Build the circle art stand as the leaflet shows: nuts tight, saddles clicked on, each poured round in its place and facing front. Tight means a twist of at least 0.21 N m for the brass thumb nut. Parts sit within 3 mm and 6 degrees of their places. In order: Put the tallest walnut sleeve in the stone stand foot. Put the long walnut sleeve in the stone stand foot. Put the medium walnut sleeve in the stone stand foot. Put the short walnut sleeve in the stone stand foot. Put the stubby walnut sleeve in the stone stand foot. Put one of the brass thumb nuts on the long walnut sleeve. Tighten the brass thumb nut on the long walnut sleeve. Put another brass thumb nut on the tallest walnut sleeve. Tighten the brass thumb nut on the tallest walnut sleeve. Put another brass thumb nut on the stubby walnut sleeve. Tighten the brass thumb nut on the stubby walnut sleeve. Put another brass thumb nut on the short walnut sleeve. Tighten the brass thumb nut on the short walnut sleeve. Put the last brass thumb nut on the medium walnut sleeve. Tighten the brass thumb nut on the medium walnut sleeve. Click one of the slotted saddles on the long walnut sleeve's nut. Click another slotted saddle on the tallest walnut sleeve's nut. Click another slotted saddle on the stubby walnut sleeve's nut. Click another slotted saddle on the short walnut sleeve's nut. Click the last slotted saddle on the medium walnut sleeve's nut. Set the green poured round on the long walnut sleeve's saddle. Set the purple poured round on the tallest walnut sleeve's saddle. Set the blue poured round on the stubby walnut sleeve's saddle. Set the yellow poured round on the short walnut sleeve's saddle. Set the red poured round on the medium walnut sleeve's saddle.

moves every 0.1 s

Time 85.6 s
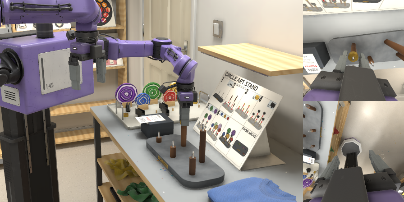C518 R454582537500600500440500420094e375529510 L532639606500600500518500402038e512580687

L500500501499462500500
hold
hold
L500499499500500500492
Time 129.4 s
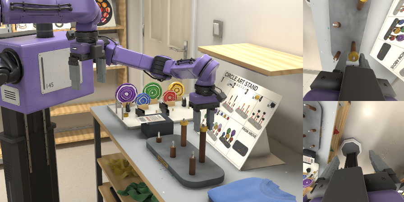C518 R454582537500600500440500420094e375529510 L546631571500600500594500534038e513593646

L500500500500432500500e502492504
L500500500500432500500
L500499500500432500500e502491503
L500499500500432500500
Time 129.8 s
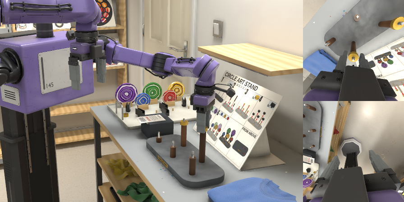C518 R454582537500600500440500420094e375529510 L546631571500600500533500594038e514590647

L500499500500432500500e502490504
L500500501500432500500
L500500500500432500500e502490502
L500500500500432500500
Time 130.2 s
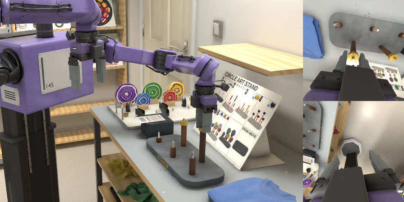C518 R454582537500600500440500420094e375529510 L546631571500600500457500590038e515586649

L500500500500432500500e501491502
L500499500500432500500
L500500500500432500500e501491501
L500499500500432500500
